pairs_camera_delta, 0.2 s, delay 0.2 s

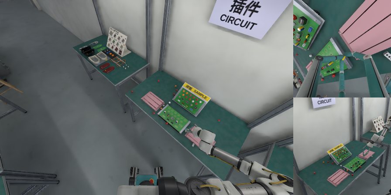R 384 287 1090, -9 9 99, -42 90 -12, 7, tips 0 -1 197, 13 6 199, -13 6 199. Base. Camera 1881, -1 -59 -81

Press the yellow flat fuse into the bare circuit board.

position x=-3 y=+31 z=-19 rotation rx=-18.1 ry=-0.3 rz=+8.3 grip=-7 thumb thumb_x=+0 thumb_y=+7 thumb_z=-3 index index_x=-18 index_y=-6 index_z=-6 middle middle_x=+19 middle_y=-6 middle_z=-7 | base forward=+0 left=+0 turn_left=+0.0
